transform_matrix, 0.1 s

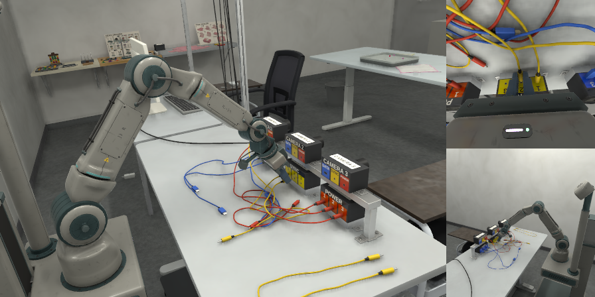R 682 74 48, 48 0 -88, 1 100 0, 9. Base. Camera 166 -804 609, 30 87 -40, 93 -37 -9
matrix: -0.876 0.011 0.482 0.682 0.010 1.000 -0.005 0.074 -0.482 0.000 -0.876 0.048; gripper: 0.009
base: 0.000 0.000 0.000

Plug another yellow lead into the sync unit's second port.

matrix: -0.876 0.011 0.483 0.687 0.011 1.000 -0.005 0.073 -0.483 0.001 -0.876 0.048; gripper: 0.000
